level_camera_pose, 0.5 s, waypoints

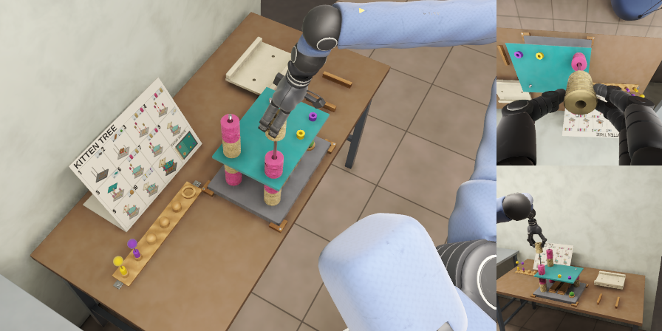R 67 1059 870, -22 97 11, -52 -2 -85, 44, tips 0 -33 175, 15 33 177, -15 35 178. Base. Camera 1501, -1 83 56, 100 1 0
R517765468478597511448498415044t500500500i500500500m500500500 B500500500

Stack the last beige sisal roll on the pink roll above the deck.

R517784468477597511448498415030t500527491i500479494m500476493
